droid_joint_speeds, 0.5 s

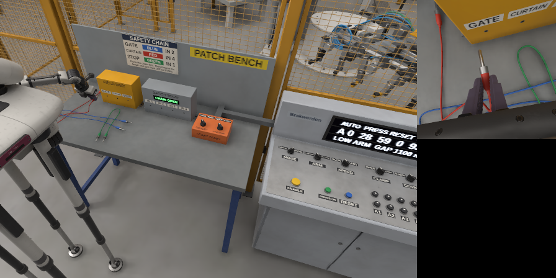R joints -79 107 84 124 -89 -69 -49, 706 99 1009, 41 0 -91, -1 -100 -1, 13. Torso joints 642. Base. Camera -384 -934 1994, 69 18 -70, 29 -96 4

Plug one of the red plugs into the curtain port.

[0.39, -0.01, 0.20, 0.00, 0.21, 0.03, -0.40, 1.00, -0.001, 0.000, 0.000, 0.000]
